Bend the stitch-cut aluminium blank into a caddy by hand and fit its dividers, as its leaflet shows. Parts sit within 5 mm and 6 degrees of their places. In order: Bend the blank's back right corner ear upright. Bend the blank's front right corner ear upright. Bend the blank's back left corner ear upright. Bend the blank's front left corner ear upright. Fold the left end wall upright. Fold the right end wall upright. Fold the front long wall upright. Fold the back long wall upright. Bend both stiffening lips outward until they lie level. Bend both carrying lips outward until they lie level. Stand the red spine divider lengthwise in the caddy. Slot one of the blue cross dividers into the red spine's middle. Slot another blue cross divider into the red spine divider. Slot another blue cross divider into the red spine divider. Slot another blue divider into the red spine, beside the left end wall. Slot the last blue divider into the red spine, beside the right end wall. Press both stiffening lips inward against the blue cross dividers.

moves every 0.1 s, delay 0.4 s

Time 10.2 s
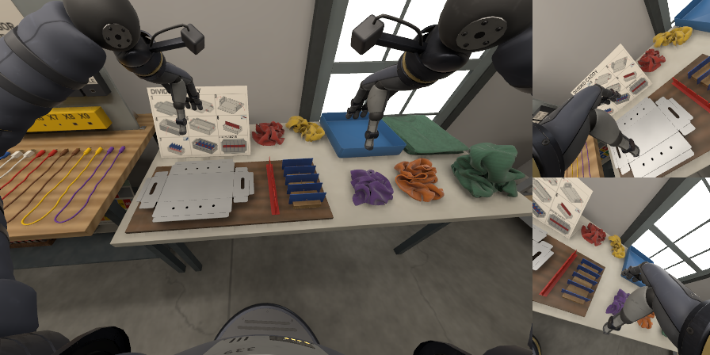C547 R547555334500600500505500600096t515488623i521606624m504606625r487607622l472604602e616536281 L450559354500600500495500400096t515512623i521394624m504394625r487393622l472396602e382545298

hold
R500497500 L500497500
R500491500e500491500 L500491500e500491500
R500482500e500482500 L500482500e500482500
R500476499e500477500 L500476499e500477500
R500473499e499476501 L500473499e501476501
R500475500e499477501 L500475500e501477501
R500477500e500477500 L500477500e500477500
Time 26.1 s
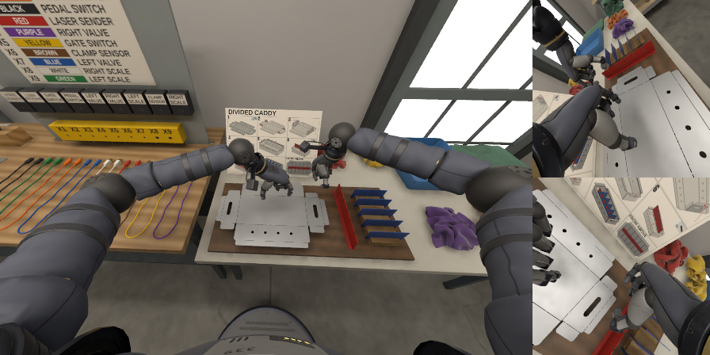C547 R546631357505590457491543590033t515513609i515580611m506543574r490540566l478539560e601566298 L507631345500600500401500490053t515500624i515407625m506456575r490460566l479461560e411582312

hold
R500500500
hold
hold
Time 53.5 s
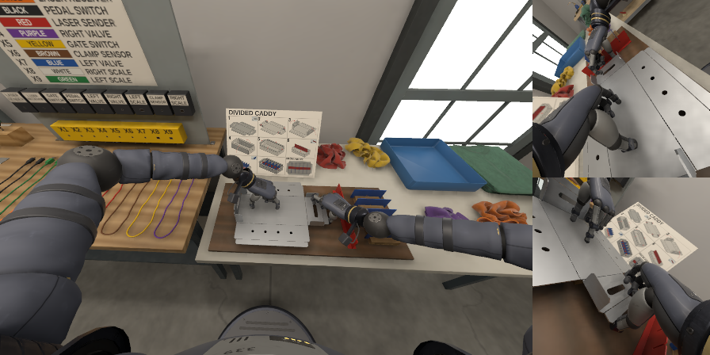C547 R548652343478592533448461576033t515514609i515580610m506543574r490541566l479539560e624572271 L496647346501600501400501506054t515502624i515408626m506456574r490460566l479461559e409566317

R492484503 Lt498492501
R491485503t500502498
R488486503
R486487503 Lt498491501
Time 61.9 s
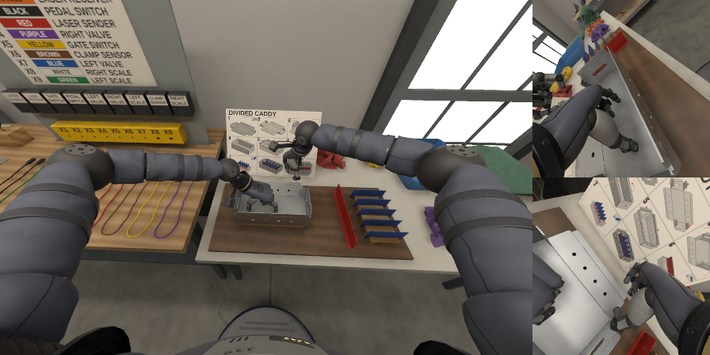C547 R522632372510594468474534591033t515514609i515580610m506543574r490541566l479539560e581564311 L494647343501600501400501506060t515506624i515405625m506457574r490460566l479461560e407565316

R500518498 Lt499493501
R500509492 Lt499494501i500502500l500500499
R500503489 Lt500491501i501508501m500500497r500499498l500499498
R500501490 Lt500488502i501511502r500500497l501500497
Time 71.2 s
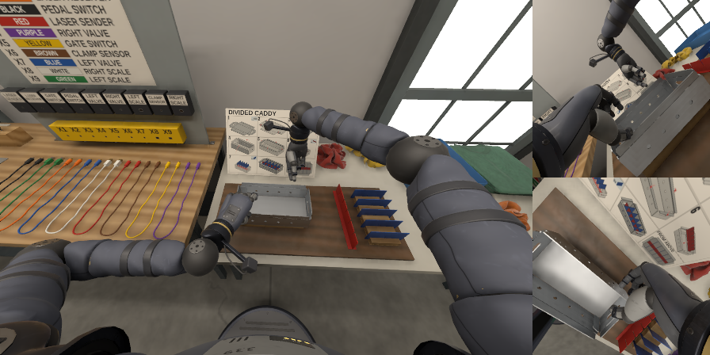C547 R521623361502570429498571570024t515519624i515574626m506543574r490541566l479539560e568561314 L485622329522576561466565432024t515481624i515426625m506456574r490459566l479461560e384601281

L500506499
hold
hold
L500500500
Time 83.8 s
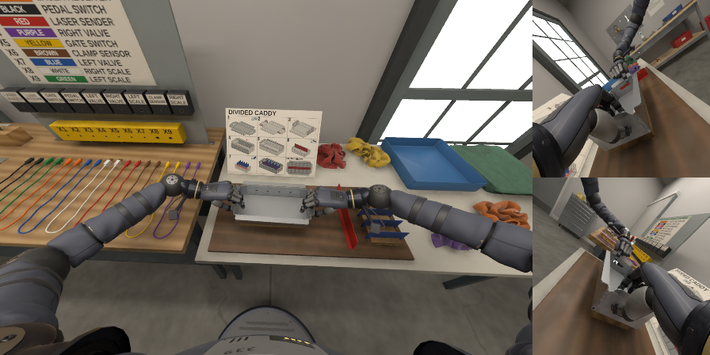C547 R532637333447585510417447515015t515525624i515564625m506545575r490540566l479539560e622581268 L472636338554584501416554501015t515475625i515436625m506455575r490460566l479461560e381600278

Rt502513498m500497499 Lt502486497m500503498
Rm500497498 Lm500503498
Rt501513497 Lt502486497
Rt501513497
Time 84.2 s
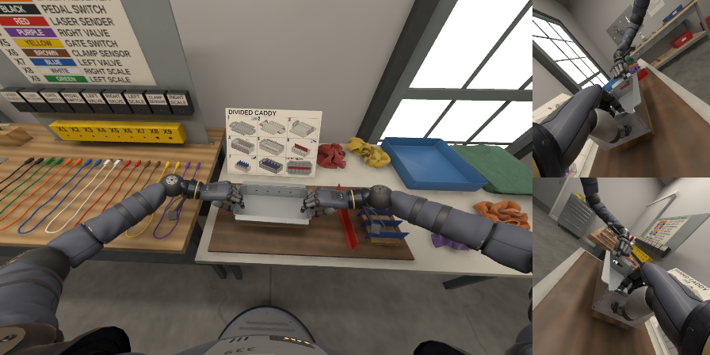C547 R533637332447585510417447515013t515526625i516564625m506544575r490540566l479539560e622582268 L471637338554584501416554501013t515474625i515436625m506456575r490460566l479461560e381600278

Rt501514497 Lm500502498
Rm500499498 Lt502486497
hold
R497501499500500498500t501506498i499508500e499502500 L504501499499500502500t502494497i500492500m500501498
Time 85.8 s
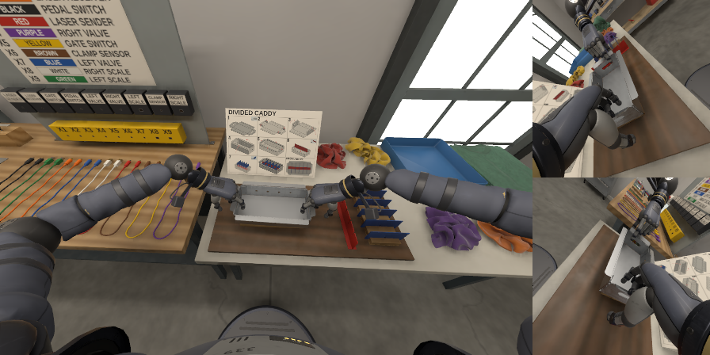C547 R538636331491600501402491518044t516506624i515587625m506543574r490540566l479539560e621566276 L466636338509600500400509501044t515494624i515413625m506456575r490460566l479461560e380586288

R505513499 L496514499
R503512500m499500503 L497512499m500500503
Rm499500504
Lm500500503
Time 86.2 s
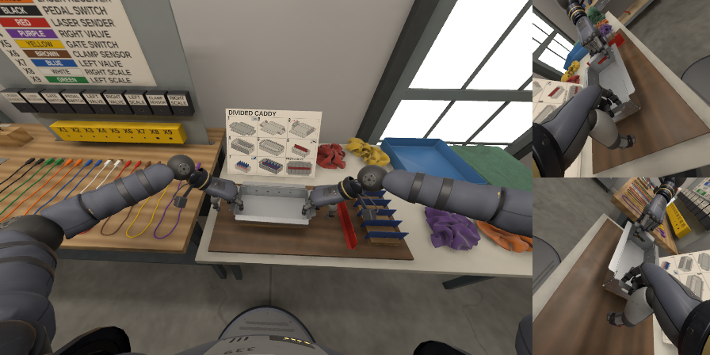C547 R540639331497600501402497518044t516506624i515587625m507543572r490540566l479539560e620566278 L464639339503600501400503501044t515494624i515413625m506456572r490460566l479461560e380586289

L499510500498500501500m500500503
R502509499 Lm500501504
Rm500501503
hold
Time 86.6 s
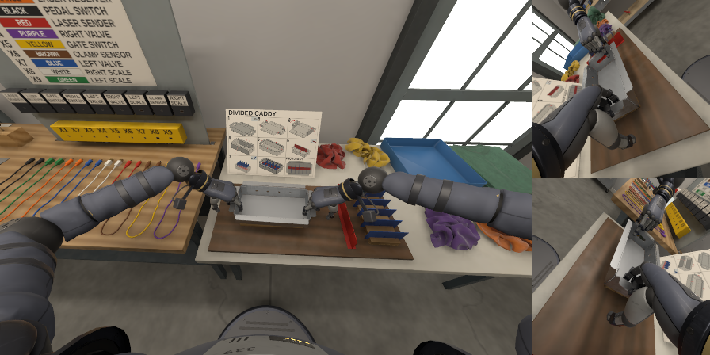C547 R541640332496600502402496518044t516506624i515587625m506543573r490540566l479539560e620567278 L463640339503600501400503501044t515494624i515413625m506456573r490460566l479461560e380587289

hold
Lm500499503
Rm501501503
R501510499 L498511500
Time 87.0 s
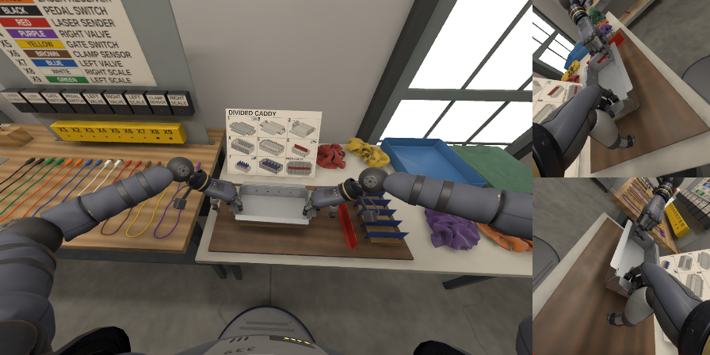C547 R541640332496600502402496518044t516506624i515587625m506543574r490540566l479539560e620567278 L463640339504600501400504500044t515494624i515413625m506457574r490460566l479461560e380587289

hold
hold
R501510501 L499511500m499499503
hold
Rm499500503
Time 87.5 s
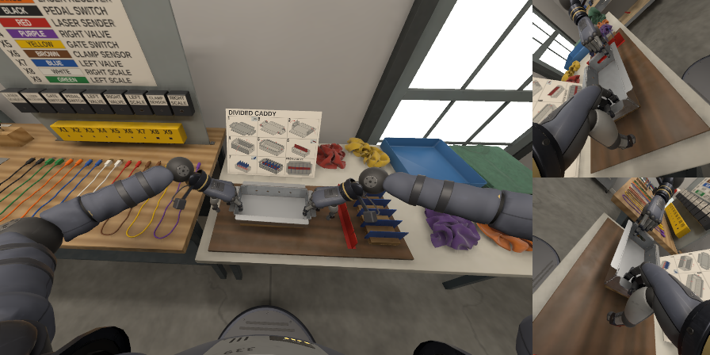C547 R541640332496600502402496518044t516506624i515587625m507543574r490540566l479539560e620567278 L463640339504600502400504501044t515494624i515413625m506457574r490460566l479461560e380587289

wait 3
R501496500t499498501i500502500 L499497499t500502500i500498500
R501482500 L499483499
R500470501i500502500m500501500e503483499 L501470501
R500468499m500500498 L500468499m501500498
R500479498 L500480498
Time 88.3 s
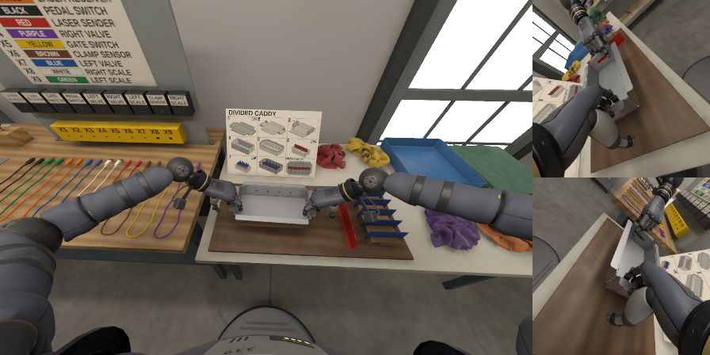C547 R541640332496600502402496518044t516506624i515587625m506543574r490540566l479539560e621567278 L463640339504600502400504500044t515494624i515413625m506457574r490460566l479461560e380587289

L500493500
Rm500500499 Le499495501
hold
hold
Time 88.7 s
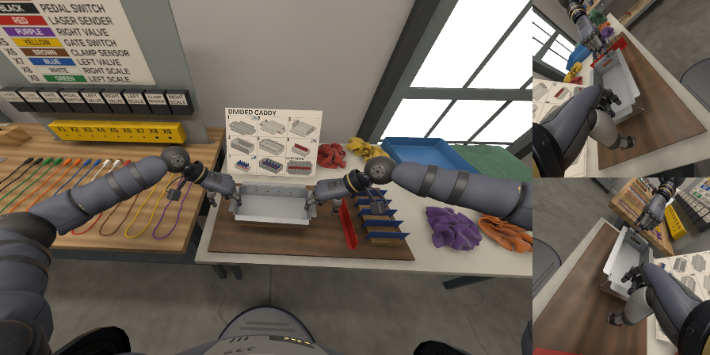C547 R542629331497600501402497518047t515504625i515589625m506544576r490540566l479539560e622562276 L463630338502600500400502500047t515496624i515411625m506456577r490460566l479461560e379583289

hold
R500500500
Ri501501500
Rt501496500i502505500m500501511
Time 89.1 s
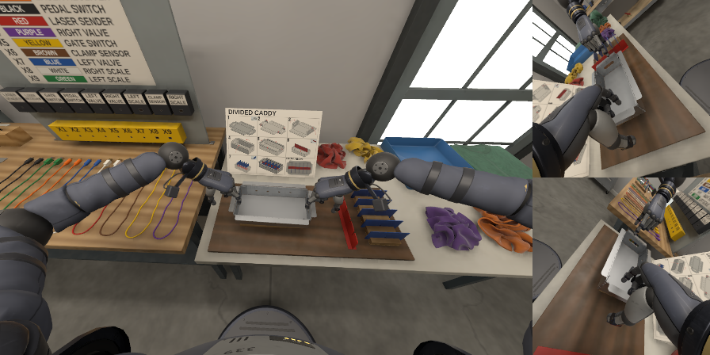C547 R542628330497600500402497518047t514504625i515589625m506544575r490540566l479539560e622561275 L463628338502600500400502501047t515496624i515411625m507456575r490460566l479461560e379581289

Rt501490500i505511500m499510532
Rt500486499i506511500m499539547
Rt500488498i506511499m500559538
Rt500493498i504506499m501545520
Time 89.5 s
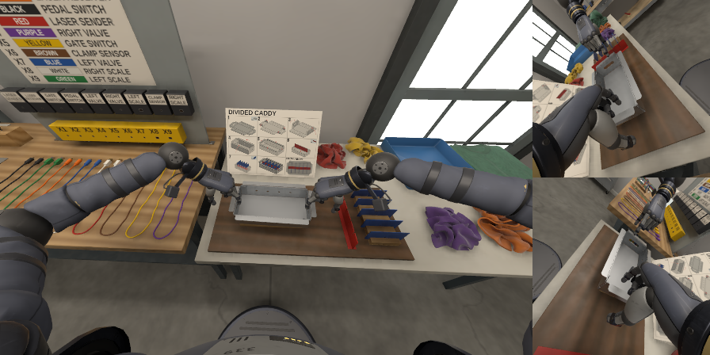C547 R542628331497600500402497518047t514504625i515589626m506544574r490540566l479539560e622561275 L463628338502600500400502501047t515496624i515411625m507456575r490460566l479461560e379581289

Rm501526502
Rm501511500
Rm501508499
hold
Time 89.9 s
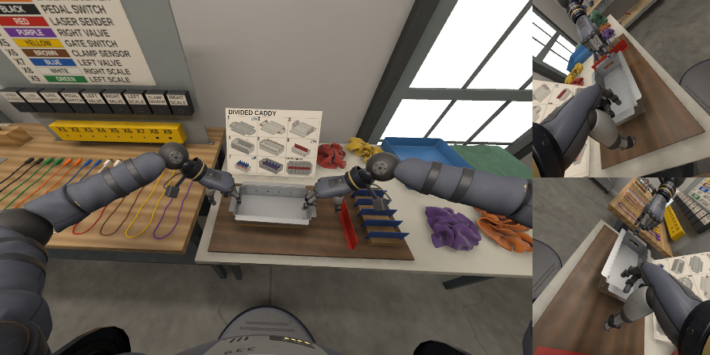C547 R542628331497600500402497518084t515491624i521602625m505577622r490540566l479539560e622561276 L463628338502600500400502501047t515496624i515411625m507456575r490460566l479461560e379581289

hold
hold
R518496506500498500500t500513501i500492501m500491500 L488483505500502501500
R535493511500496501500t500517501i500489501m500488500 L476466509500504501500
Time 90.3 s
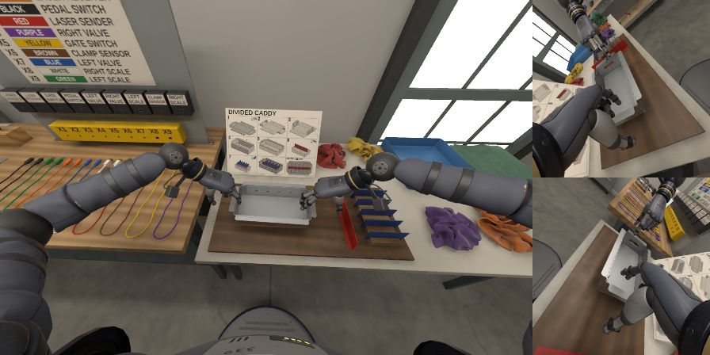C547 R542628331497600500402497518096t515488623i523605624m506605626r490540566l479539560e622561275 L463628338502600500400502501047t515496624i515411625m507456575r490460566l479461560e379581289

R543499513500495502500t500516501i500487500m500488500 L474461510500505501500
R542508513500495502500t500513500i501489500m500488500 L478466508500505502500
R541515513500496502500t500514500i501489500m500488500 L484476507
R538519512500496501500t500513500i500488500m500488500 L490486504500502501500
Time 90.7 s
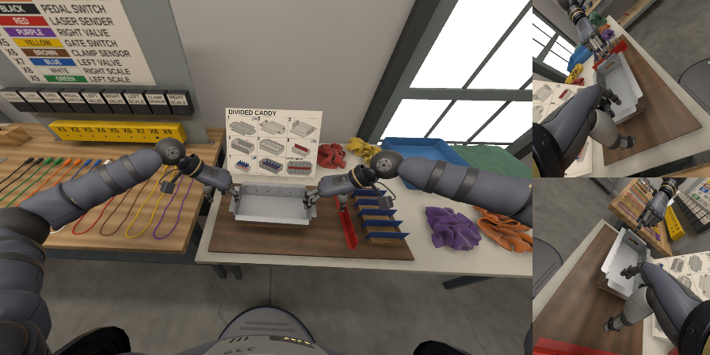C547 R547627332497600500401497516092t515494624i523600626m507602625r490540566l479539560e623561274 L459623339502600500400502503047t515496624i515411625m507456575r490460566l479461560e378580289

R531521510500496501500t500512500i500488500m500488500e498505502 L495494502
R522521507500497501500t500509500i500488500m500488500
R512517504t500508500i500488500m500488500 L500500500
R504513501t500508500i500489500m500488500
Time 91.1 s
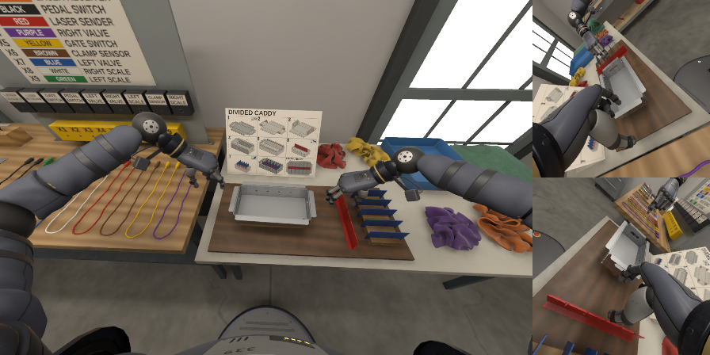C547 R565631337494600500401494509058t515513624i524586626m507586625r490540566l479539560e625564270 L451611343500600500400500508047t515496624i515411625m507456575r490460566l479461560e376574289

R500507500t500501500i500498500m500499500
Rt501512497i499494498m499495498r500500498l500500498
Rt500501500i500499500m500499500r499500500l500499500
Rt501509498i499493499m500493499r500500499l500500499
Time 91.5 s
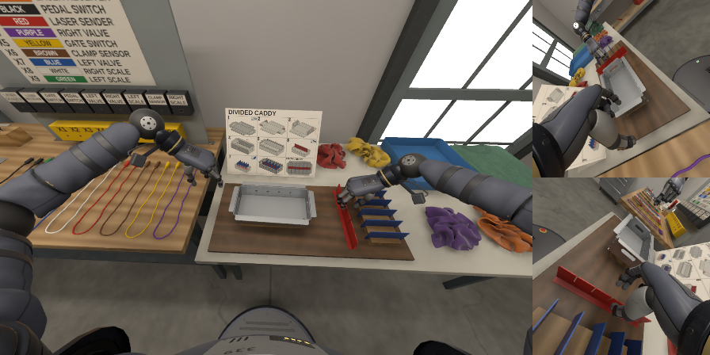C547 R573638340492600500400492506035t515523624i524572626m507573625r490540566l479539560e623567271 L450610343500600500400500509047t515496624i515411625m507456575r490460566l479461560e376574290

Rt499497501i500500501m500499501r500500501l500500501
R500501500t500503500i500499500m500499500r500500499l500500499
R500506500t499498502i501499501m500499501r500500501l500500501
R500511500t500502501i500496500m500496500
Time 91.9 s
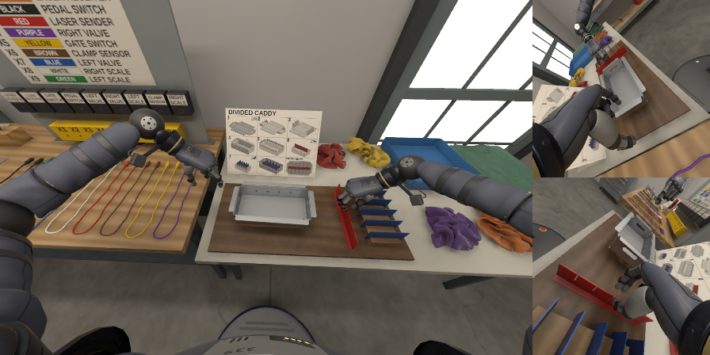C547 R573640340493600500400493506020t516531623i523565625m506567625r490540565l479539559e623568272 L450610343500600500400500509047t515496624i515411625m507456575r490460566l479461560e376574290

R500513500t500503500i500495500
R500511500t500505500i500494500m500495500
R500506500t500505500i500495500m500496500
Ri500495500m500496500
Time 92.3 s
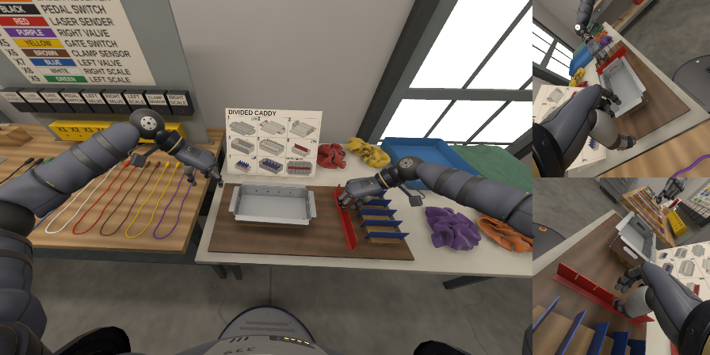C547 R573642340493600500400493506017t515532624i524563626m506564625r490540565l478539559e623568272 L450610343500600500400500509047t515496624i515411625m507456575r490460566l479461560e376574290

Rt500505500i500494500m500495500
Rt500505500i500495500m500495500
Rt500505500i500497500m500495500
Rt499500500i500499499m500495500
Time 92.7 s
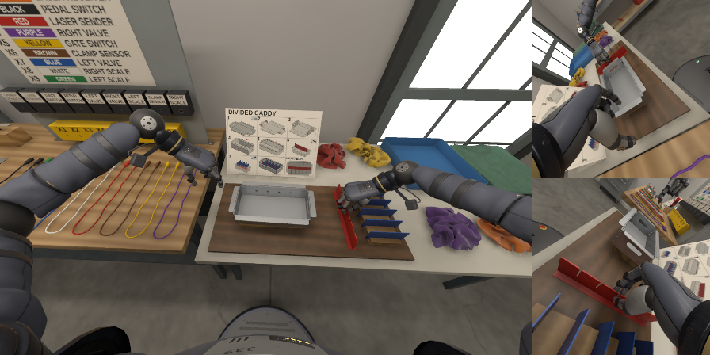C547 R573646340493600500400493506007t515536624i524557626m506559625r490540566l478539560e622570273 L450610343500600500400500509047t515496624i515411625m507456575r490460566l479461560e376574290

Rt500506498i499495498m500499499l501500499
Rt501510496i498493498m500498498r500500497l501500497
Rt501514495i498493498m499497497
R500499500t501511496r500500497
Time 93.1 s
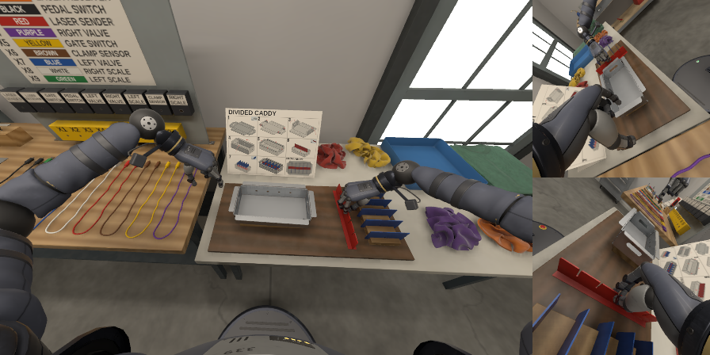C547 R573646340493600500400493506000t515539625i524554626m506554626r490540566l478539560e622570273 L450610343500600500400500509047t515496624i515411625m507456575r490460566l479461560e376574290

R500491500r500500497l501500497
R500480500
R500466500r500500497
R498456499500501500500t503511496r500500497l500500498
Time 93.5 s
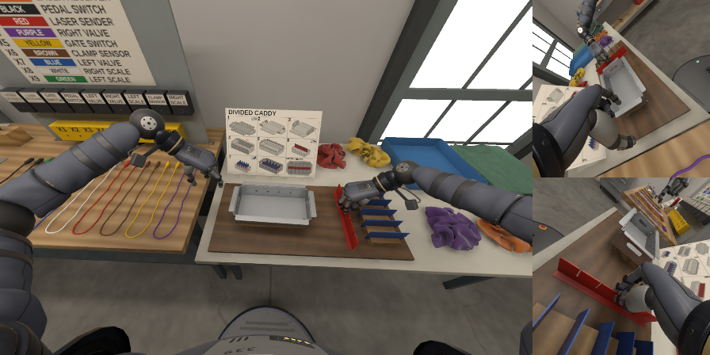C547 R573646340493600500400493506000t515541624i524553626m506553625r490540564l479539557e622570273 L450610343500600500400500509047t515496624i515411625m507456575r490460566l479461560e376574290

R490458500500506500500t503512496l500500498e506483493
R481466500500512500500r500501497l500500498e505483494
R475474500500516500500l500501498
R473480500500518500500
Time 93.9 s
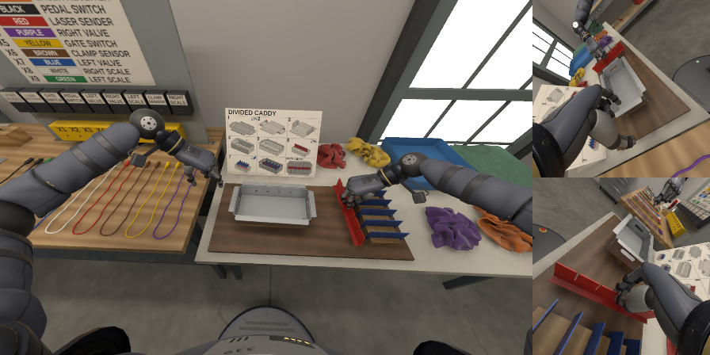C547 R573635340493600500400493506000t514540624i524552626m506554625r490540560l479539555e624567271 L450610343500600500400500509047t515496624i515411625m507456575r490460566l479461560e376574290

R472484500500518500500
R472487501500518500500i498493497r499501499l500501499
R472491501500518500500
R473493501500519500500
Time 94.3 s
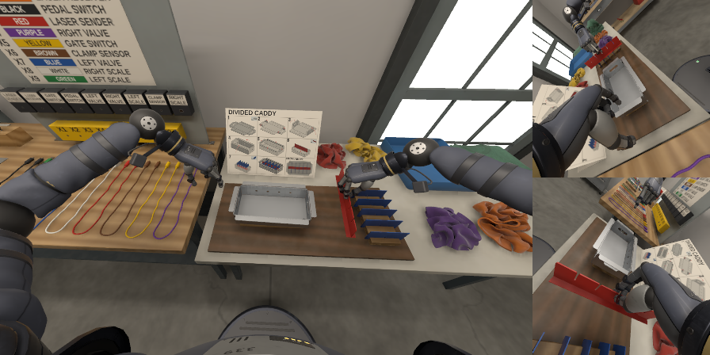C547 R564621340493600502403493525000t514541624i524552626m506554625r490540557l479540552e626561268 L450610343500600500400500509047t515496624i515411625m507456575r490460566l479461560e376574290

R473495500500519500500r500502499l500501500
R472497500500518500500e493490513
R472499500500518501500
R472499501500519501500
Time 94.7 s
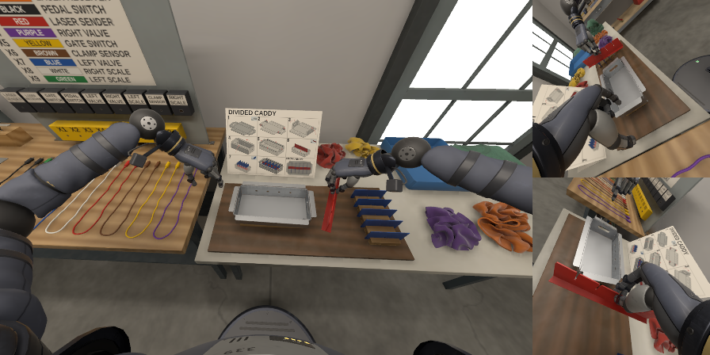C547 R552617341495600503413494550000t514541624i523552626m506554625r490541556l478541551e626558268 L450610343500600500400500509047t515496624i515411625m507456575r490460566l479461560e376574290

R473500500500519500500
R473500501501518500500
R472500501501518500500
R472500501500519500500
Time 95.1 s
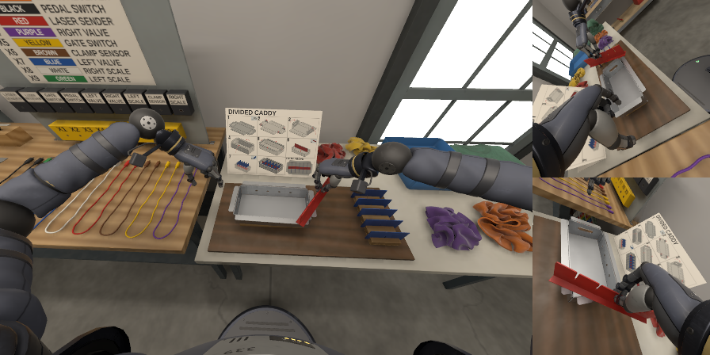C547 R540615341495600505430494571000t514541624i523552626m506554625r490543556l478542551e623554274 L450609343500600500400500509047t515496624i515411625m507456575r490460566l479461560e376574290

R472499501500519500500
R472500501500519500500e470502530
R472500501500518500500
R473500501501518500500
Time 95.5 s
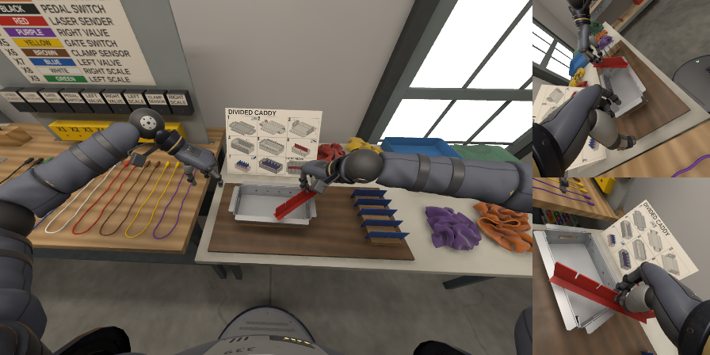C547 R528616342497600506452493587000t514541624i523552626m506554625r490543556l478542551e616556284 L450609343500600500400500509047t515496624i515411625m507456575r490460566l479461560e376574290

R473500500501518500500
R473500500500518500500
R474502500500517500500
R478505500500514500500
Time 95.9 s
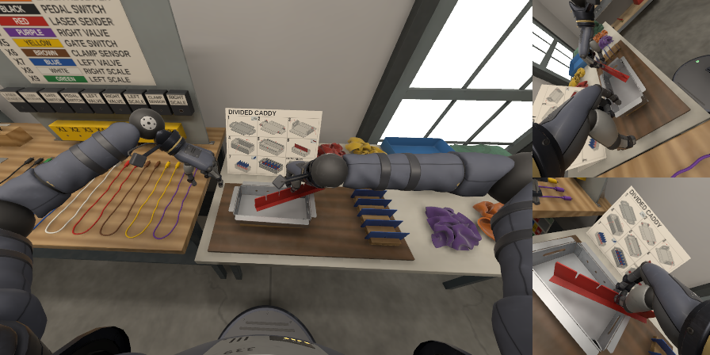C547 R516616343499600506478494597000t514541624i523552626m506554625r490543556l478542551e604558297 L450610343500600500400500509047t515496624i515411625m507456575r490460566l479461560e376574290

R486508500500509500500e478505509
R495510500e488502504
R500507500e496501501
Re499501500
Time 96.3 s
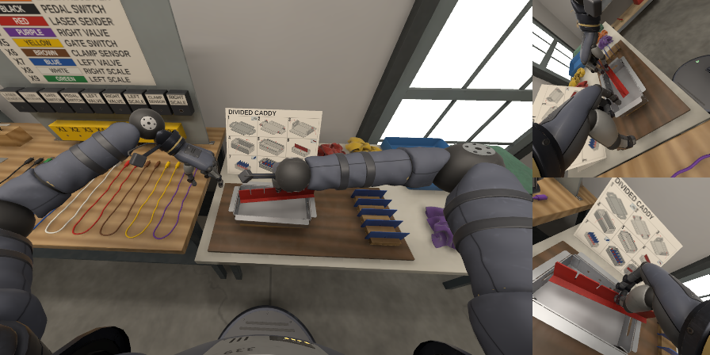C547 R505617343500600507504493600000t514541624i523552626m506554625r490543556l478542551e587561307 L450610343500600500400500509047t515496624i515411625m507456575r490460566l479461560e376574290

hold
hold
R500502500502505500500
R500505499503509501500
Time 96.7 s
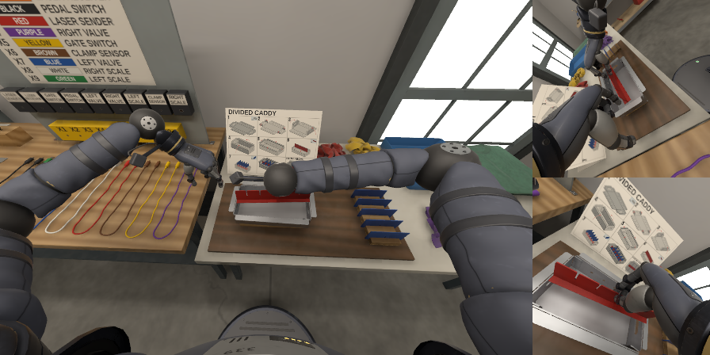C547 R503620343501600507509493599000t514541624i523552626m506554625r490543556l478542551e581563310 L450610343500600500400500509047t515496624i515411625m507456575r490460566l479461560e376574290

R500509499502507501500
R500512500
R500514500
R500516499
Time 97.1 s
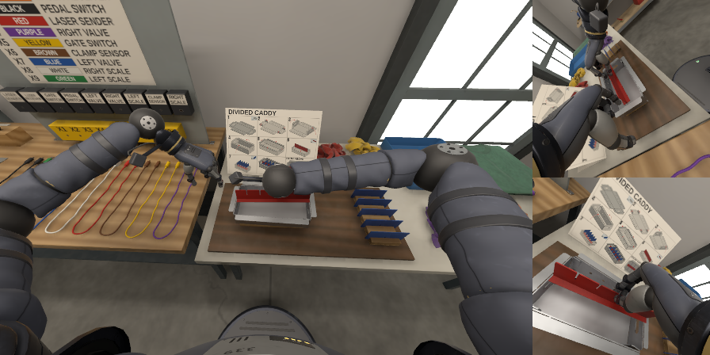C547 R503621343501600508514492599000t514541624i523552626m506554625r490543556l478542551e580563310 L450609343500600500400500509047t515496624i515411625m507456575r490460566l479461560e376574290

R500517499
R500518500
R500519500e497508499
R500518500e498507499
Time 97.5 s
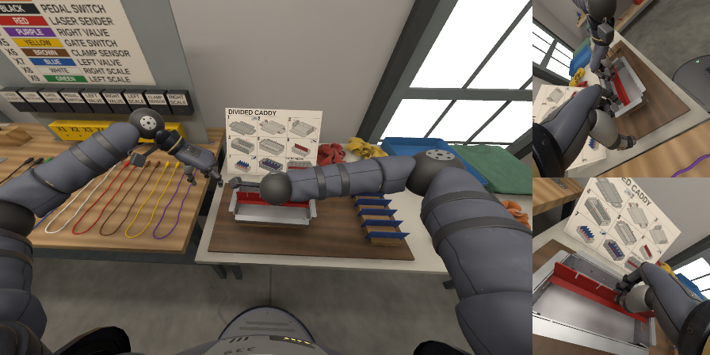C547 R503626343501600509518491598000t514541624i523552626m506554625r490543556l478542551e578567310 L450609343500600500400500509047t515496624i515411625m507456575r490460566l479461560e376574290

R500513500e498507499
R501509499t504511496m500495498e499505499
R500504500
hold
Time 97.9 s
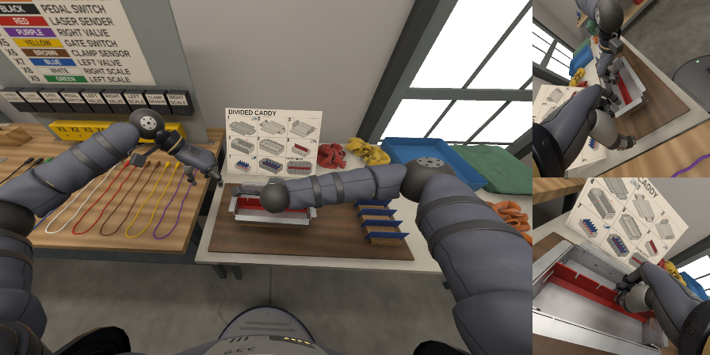C547 R503635343501600509518491598000t514541624i523552626m506554625r490543556l478542551e577572310 L450610343500600500400500509047t515496624i515411625m507456575r490460566l479461560e376574290

hold
hold
Rt502506498i499497499m500498499
Rt500500501i500500501m500499500
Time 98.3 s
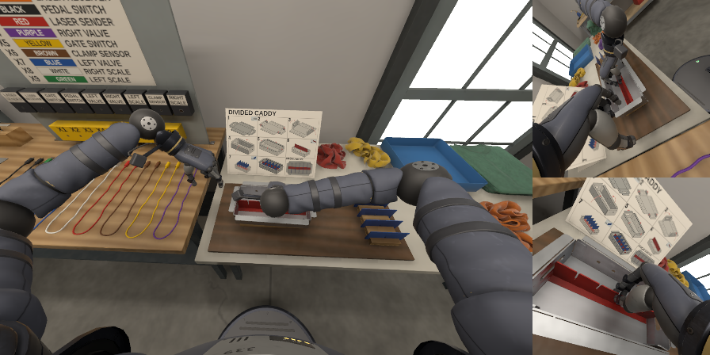C547 R503638343501600510518490598000t515541624i523552626m506554625r490543556l478542551e577574310 L450610343500600500400500509047t515496624i515411625m507456575r490460566l479461560e376574290

R500498500t500498500i500502500m500502500
R501495500t500497500i500504500m500503500
R501486500t500497499m500504499
R502477500t500492499i500511500m500508500r500499502l500499501
R513472502t500491500m500508500r500497503l501498505
R527473505500499499500r500498506l500499503e528480493
R540483507r500499504l501499506e540482486
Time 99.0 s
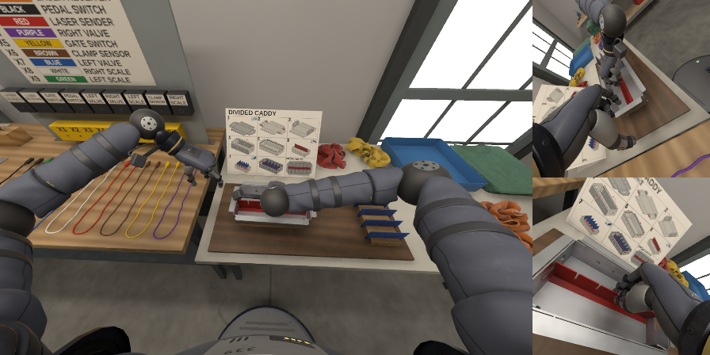C547 R503637343501600509518491598001t514538625i523554626m506556625r490543556l478542551e577573309 L450610343500600500400500509047t515496624i515411625m507456575r490460566l479461560e376574290

R549494508499498500500l501499504e544488479
R552500509r500501504e546491474
R552500509499498500500l500500502e545493470
R551499509r500500502l500500501e542492468
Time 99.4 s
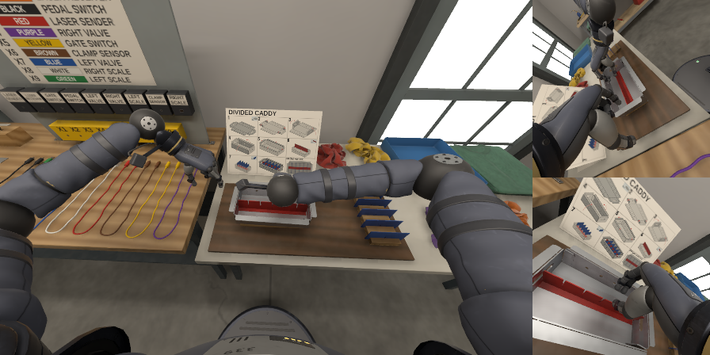C547 R509626344501600510517490598019t514530624i523564626m506564625r490540559l478540554e584567308 L450610343500600500400500509047t515496624i515411625m507456575r490460566l479461560e377574290

R551500509500498500500r500500502l500500501e537492467
R552501510500498500500r500499501
R552502510
R551504509500499500500
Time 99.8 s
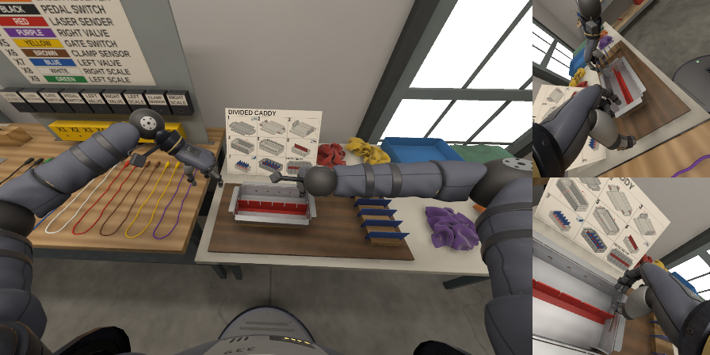C547 R530625348501600509515491599021t514529624i523565626m506565625r490541564l479539559e603562297 L450610343500600500400500509047t515496624i515411625m507456575r490460566l479461560e376574290

R551505509500498500500
R551507509499498500500
R551507509500498500500e514495475
R551508509500498500500r500500501
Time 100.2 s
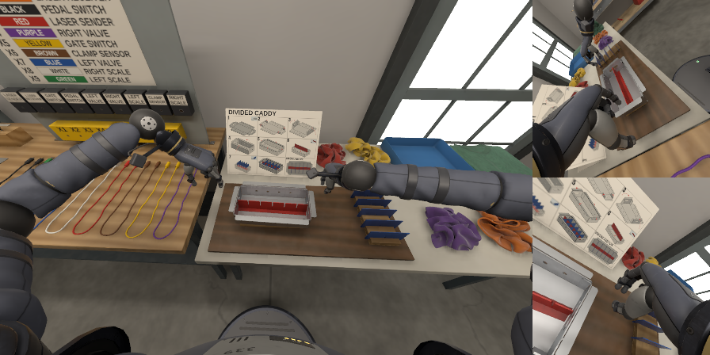C547 R553625351501600508512492599021t514529624i523565626m506565625r490540566l478539559e618560282 L450610343500600500400500509047t515496624i515411625m507456575r490460566l479461560e376574290

R551507510
R551508509500499500500
R550509509500498499500
R545511508
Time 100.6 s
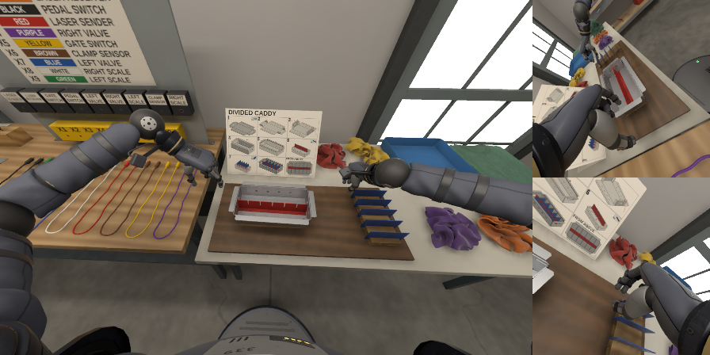C547 R575628355500600508509492599021t514529624i523565626m506565625r490540566l478539559e625559269 L450610343500600500400500509047t515496624i515411625m507456575r490460566l479461560e376574290

R537513507500499500500
R521514504
R507513501
R500508500
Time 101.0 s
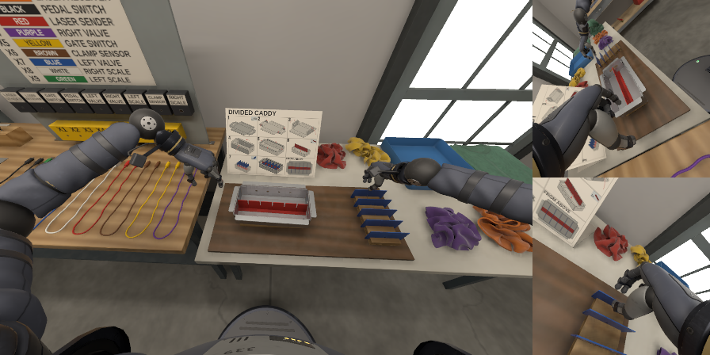C547 R597632359500600507507493600021t514529624i523565626m506565625r490540566l478539560e629559262 L450610343500600500400500509047t515496624i515411625m507456575r490460566l479461560e376574290

hold
hold
hold
R499506499t501504500i500494499m500497500e499498503
